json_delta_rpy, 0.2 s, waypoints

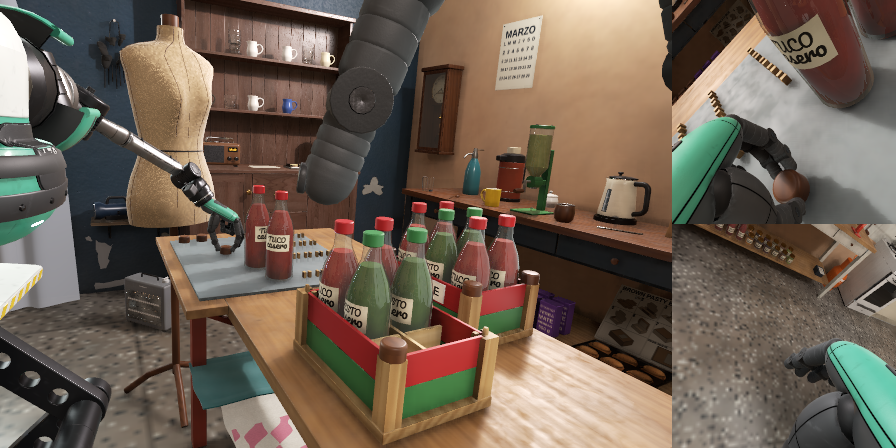R 355 -423 359, -1 1 -100, 94 -35 -1, 96, tips 15 -12 123, 21 106 124, 4 106 125, -13 107 122, -28 104 102. L 351 698 34, 0 0 -100, -100 7 0, 24, tips 16 -29 123, 24 -68 125, 6 -69 125, -10 -40 59, -21 -40 54. Base. Camera 262 -520 368, 31 93 -21, 95 -31 6

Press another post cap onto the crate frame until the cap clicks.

{"right": {"position": {"x": -0.4, "y": -0.3, "z": 0.1}, "thumb": {"thumb_x": 0.0, "thumb_y": 0.1, "thumb_z": 0.0}, "index": {"index_x": 0.0, "index_y": -0.1, "index_z": 0.0}, "middle": {"middle_x": 0.0, "middle_y": -0.1, "middle_z": 0.0}, "ring": {"ring_x": 0.0, "ring_y": -0.1, "ring_z": 0.0}}, "left": {"position": {"x": 0.1, "y": 0.1, "z": 42.7}, "rotation": {"roll": 0.1, "pitch": -0.1, "yaw": 0.1}, "grip": 0.10, "thumb": {"thumb_x": 0.0, "thumb_y": -17.0, "thumb_z": -5.0}, "index": {"index_x": -1.5, "index_y": 9.1, "index_z": -2.1}, "middle": {"middle_x": 0.0, "middle_y": 9.0, "middle_z": -3.0}, "ring": {"ring_x": 0.0, "ring_y": -1.0, "ring_z": -2.2}, "little": {"little_x": 0.0, "little_y": -1.0, "little_z": -2.0}}, "base": {"forward": 0.0, "left": -0.1, "turn_left": 0.0}}
